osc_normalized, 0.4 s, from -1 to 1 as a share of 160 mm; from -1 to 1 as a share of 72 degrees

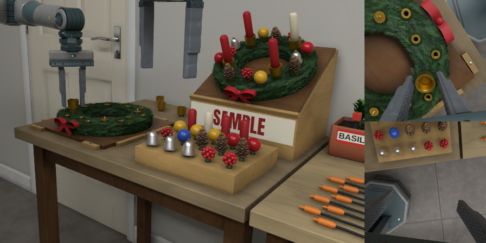R 456 -394 268, 0 0 -100, 0 -100 0, 128. L 498 176 81, 0 0 -100, -98 20 0, 46. Base. Camera 37 -976 358, 60 76 -26, 79 -61 4

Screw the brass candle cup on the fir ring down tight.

[0.000, 0.000, 0.000, 0.000, 0.000, 0.000, -1.00, 0.001, 0.005, -0.004, 0.000, 0.000, 0.004, 0.99, 0.000, 0.000, 0.000]
